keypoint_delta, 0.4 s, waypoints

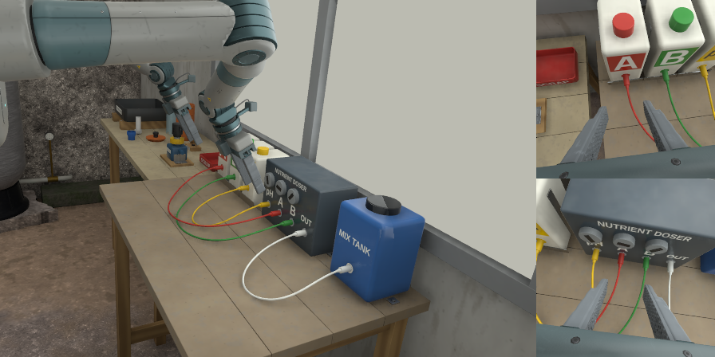R 0 428 1122, 41 88 21, 50 -2 -87, 59. L -221 427 1511, 44 89 16, 49 -8 -87, 59. Base. Camera 591, 3 34 94, 100 -9 0

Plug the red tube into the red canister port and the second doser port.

done
